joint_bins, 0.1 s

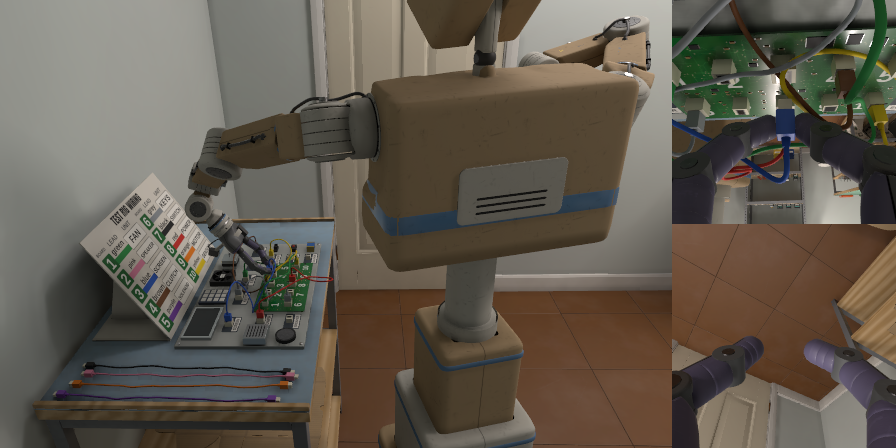R joints 111 43 -112 136 -71 -5 76, 322 -254 231, 17 4 -98, -26 97 0, 26, tips 0 -21 146, 0 21 147. L joints 71 45 -119 39 -61 61 -106, 342 405 72, -16 -62 -76, 97 -25 0, 6, tips 0 13 146, 0 -10 146. Torso joints 659. Base. Camera -842 430 772, 88 -16 -45, -20 -98 -5

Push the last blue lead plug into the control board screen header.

128 128 128 128 128 128 128 52 128 128 128 128 128 128 128 128 128 128 128 128 128 0 128 128 128 128 128 128 128 128 128 128
